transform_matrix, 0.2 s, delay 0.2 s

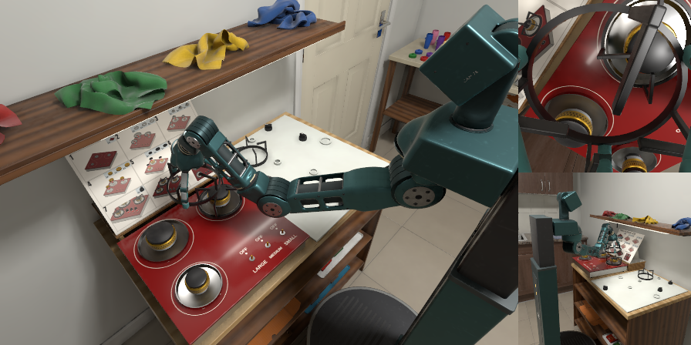R 603 267 190, 11 0 -99, -99 -13 -11, 148, tips 0 -87 150, 76 44 150, -75 43 151. Base. Camera -42 585 834, 55 -50 -67, -71 -70 -6
matrix: 0.130 -0.986 0.107 0.603 -0.991 -0.131 -0.005 0.267 0.019 -0.105 -0.994 0.190; gripper: 0.148; thumb: 0.000 -0.087 0.150; index: 0.076 0.044 0.150; middle: -0.075 0.043 0.151
base: 0.000 0.000 0.000

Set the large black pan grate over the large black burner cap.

matrix: 0.343 -0.939 0.039 0.589 -0.939 -0.344 -0.026 0.360 0.038 -0.027 -0.999 0.172; gripper: 0.143; thumb: 0.000 -0.067 0.155; index: 0.061 0.026 0.156; middle: -0.061 0.026 0.156
